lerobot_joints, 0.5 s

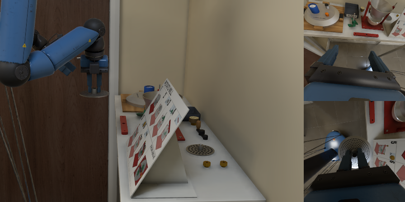R joints -6 -17 134 11 -106 134, 339 -148 227, 14 20 -97, 82 -57 0, 22. L joints 27 -8 112 47 -85 112, 470 230 223, 54 -54 -64, -71 -71 0, 94. Torso joints 830. Base. Camera -432 -1240 537, 68 69 -26, 72 -69 4
{"right_j1.pos": -5.7, "right_j2.pos": -17.5, "right_j3.pos": 133.5, "right_j4.pos": 11.2, "right_j5.pos": -106.2, "right_j6.pos": 134.3, "right_grip.pos": 23, "left_j1.pos": 26.6, "left_j2.pos": -8.4, "left_j3.pos": 111.6, "left_j4.pos": 46.9, "left_j5.pos": -85.1, "left_j6.pos": 112.1, "left_grip.pos": 100, "t1.pos": 830.5, "forward.pos": 0.0, "left.pos": 0.0, "turn_left.pos": 0.0}

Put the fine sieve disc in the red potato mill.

{"right_j1.pos": -5.9, "right_j2.pos": -17.3, "right_j3.pos": 133.4, "right_j4.pos": 11.1, "right_j5.pos": -106.3, "right_j6.pos": 134.5, "right_grip.pos": 0, "left_j1.pos": 26.7, "left_j2.pos": -8.2, "left_j3.pos": 111.2, "left_j4.pos": 46.9, "left_j5.pos": -85.1, "left_j6.pos": 112.0, "left_grip.pos": 100, "t1.pos": 830.5, "forward.pos": 67.3, "left.pos": 11.9, "turn_left.pos": -2.7}
